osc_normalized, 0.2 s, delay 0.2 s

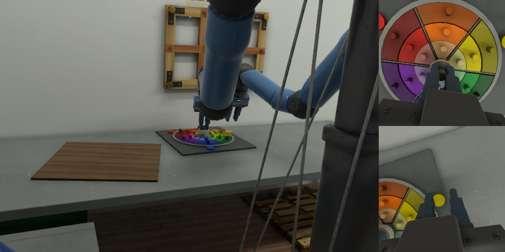R 688 -127 80, 39 -3 -92, -7 -100 0, 28. L 637 24 63, 20 -5 -98, -25 -97 0, 14. Base. Camera -574 552 409, 90 -35 -26, -35 -94 4

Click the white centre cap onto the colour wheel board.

[0.000, 0.000, 0.000, 0.000, 0.000, 0.000, 0.40, -0.004, -0.002, -0.029, 0.000, 0.000, 0.000, 1.00, 0.000, 0.000, 0.000]
